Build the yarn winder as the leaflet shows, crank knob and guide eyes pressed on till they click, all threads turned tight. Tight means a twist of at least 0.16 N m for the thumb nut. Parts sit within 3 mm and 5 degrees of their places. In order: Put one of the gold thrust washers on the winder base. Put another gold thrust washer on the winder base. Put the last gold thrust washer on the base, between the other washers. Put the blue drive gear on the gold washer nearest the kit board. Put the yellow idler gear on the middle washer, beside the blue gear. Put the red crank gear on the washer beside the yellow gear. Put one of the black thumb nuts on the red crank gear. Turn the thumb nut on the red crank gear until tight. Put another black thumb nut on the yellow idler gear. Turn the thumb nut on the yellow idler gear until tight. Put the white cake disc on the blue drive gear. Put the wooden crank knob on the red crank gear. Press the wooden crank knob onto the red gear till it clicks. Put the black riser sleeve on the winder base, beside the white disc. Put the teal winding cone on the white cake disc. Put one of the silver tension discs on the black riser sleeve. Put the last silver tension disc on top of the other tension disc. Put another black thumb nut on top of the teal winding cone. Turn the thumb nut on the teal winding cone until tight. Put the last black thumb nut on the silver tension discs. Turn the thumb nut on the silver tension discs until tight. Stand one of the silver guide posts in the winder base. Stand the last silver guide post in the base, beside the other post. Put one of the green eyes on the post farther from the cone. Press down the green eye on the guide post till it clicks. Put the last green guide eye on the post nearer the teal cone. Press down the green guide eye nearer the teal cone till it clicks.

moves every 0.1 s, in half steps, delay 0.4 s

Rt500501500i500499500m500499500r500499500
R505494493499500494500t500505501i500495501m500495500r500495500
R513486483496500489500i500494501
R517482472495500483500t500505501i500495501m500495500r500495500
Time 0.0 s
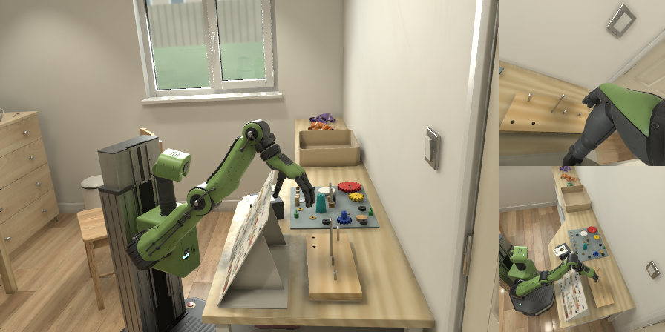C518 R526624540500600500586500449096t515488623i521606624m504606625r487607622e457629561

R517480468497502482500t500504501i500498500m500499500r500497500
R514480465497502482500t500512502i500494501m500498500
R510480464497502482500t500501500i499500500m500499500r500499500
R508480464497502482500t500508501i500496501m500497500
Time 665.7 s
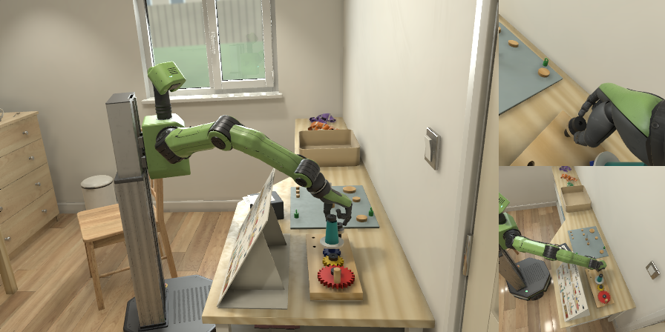C518 R563658563501600503599499514017t508526624i521570626m506545569r489541561e477581578

Rt512514498i493486496
Rt513510499i494489497
Rt513510498i494489496
Rt513510497i493489495
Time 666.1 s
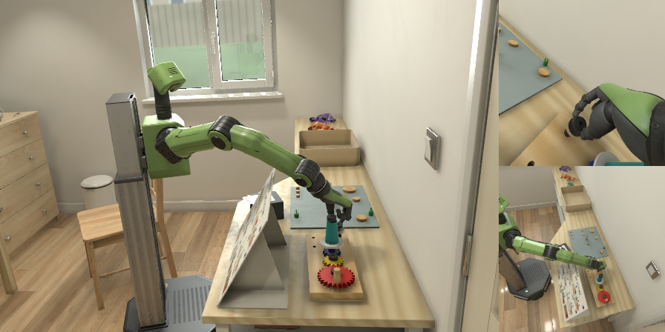C518 R563658563501600503599499514003t500535624i530561625m506545569r489541561e477581578

Rt514511496i493489495
Rt514513496i493488495
Rt514514495i494487495
Rt513516495i495486495
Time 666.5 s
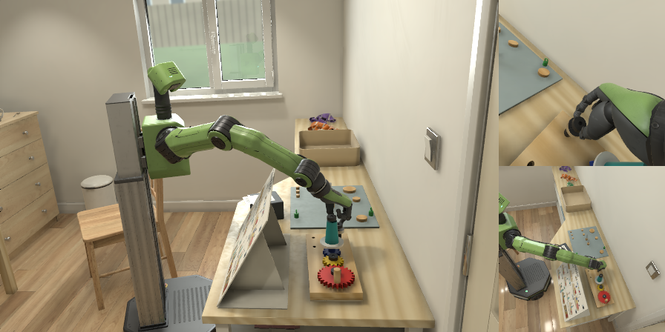C518 R563658563501600503599499514006t503533624i526562625m506545569r489541561e477581578

Rt512517495
hold
Rt503499499i499502500
Rt501496499i499504500
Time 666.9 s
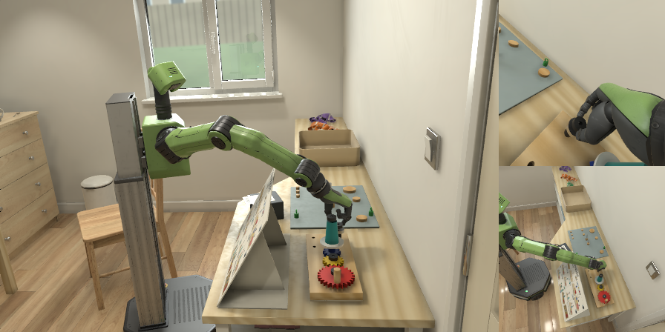C518 R563658563501600503599499514012t510529625i518566625m506545569r489541561e476581578

Rt499497499i501504500
R498500501t494499500i507501500
Rt487503500i512497500
Rt485507500i514493500
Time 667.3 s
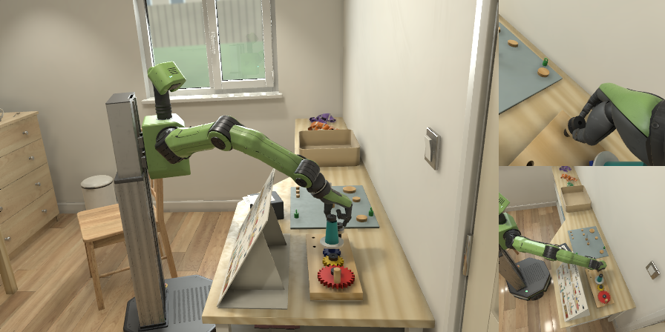C518 R563658563501600503599499514016t515527624i515569625m506545569r489541561e476581578

Rt490508500i510492500
Rt499510500i502491499
Rt508513499i495487497
Rt512515498i492485496
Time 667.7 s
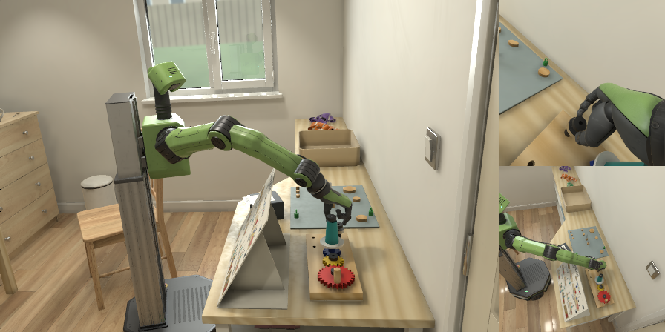C518 R563658563501600503599499514015t505527624i525569625m506545569r489541561e476581578

Rt513510499i493489496
Rt513510499
Rt513510498i493489496
Rt513512496i493488495
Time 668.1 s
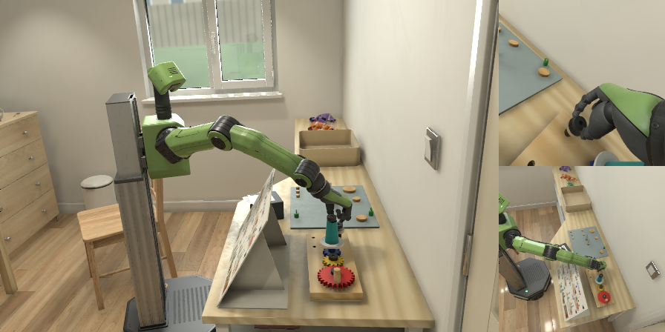C518 R563658563501600503599499514003t500535624i530560625m506545569r489541561e476581578

Rt513513496i493488495
Rt513514495i494487495
Ri495486495
Rt510516494i496485495
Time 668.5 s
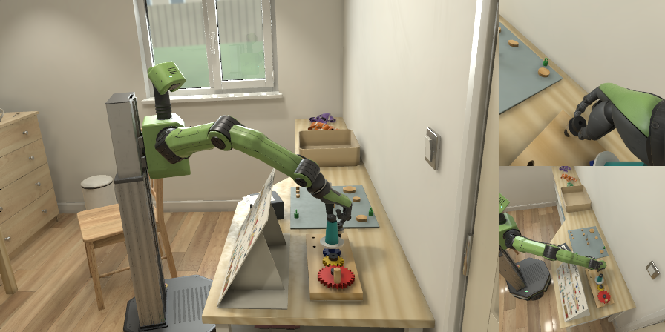C518 R563658563501600503599499514007t505532625i526563626m506545569r489541561e476581578

hold
Rt502499499i498501499
Rt500496500i499504500
Rt499496500i500504500
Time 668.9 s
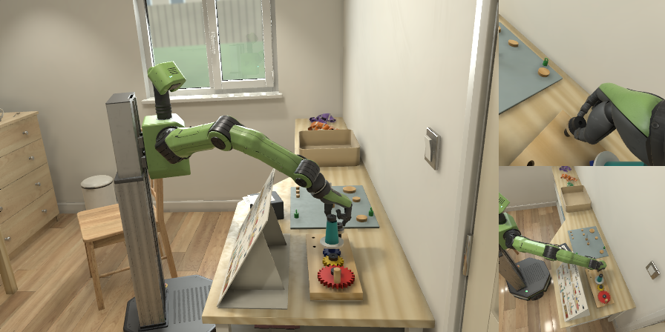C518 R563658563501600503599499514011t513530625i518566626m506545569r489541561e476581578

Rt495497500i504502500
Rt489501500i511499500
Rt485505500i514495500
Rt487508500i513493500
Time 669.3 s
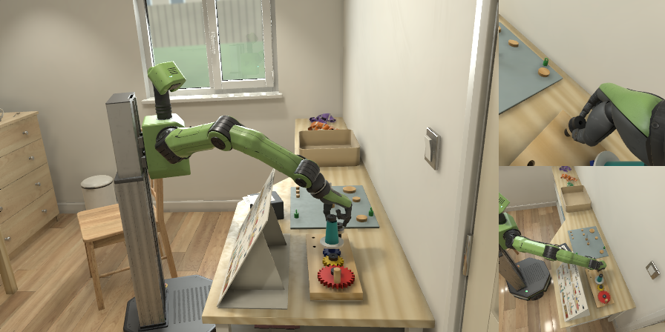C518 R563658563501600503599499514015t516527624i515569625m506545569r489541561e476581577

Rt495509499i505492499
Rt505512499i497488498
Rt511515498i492485496
Rt513510499i493489497
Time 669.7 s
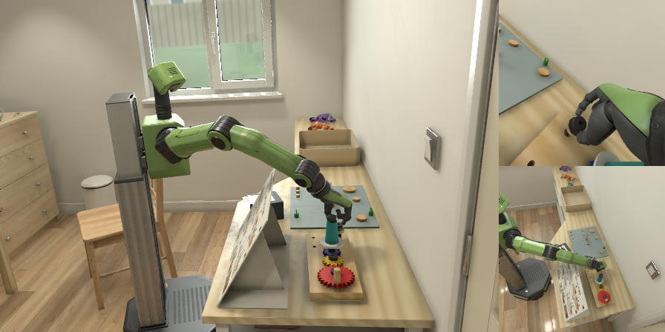C518 R563658563501600503599499514013t503528625i528567626m506545569r489541561e476581578

hold
Rt513509498i494490496
Rt513510497i494489495
Rt513511496i494488495
